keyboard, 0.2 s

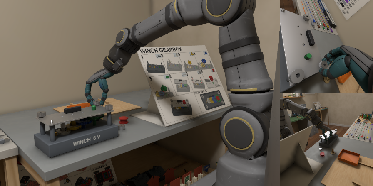R -135 192 781, 2 100 0, -97 2 26, 14, tips 11 27 103, 20 56 105, 5 52 105. Base. Camera 290, 0 20 98, 100 1 0

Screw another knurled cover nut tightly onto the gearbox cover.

> s1 e18 x14 index 0 -1 0
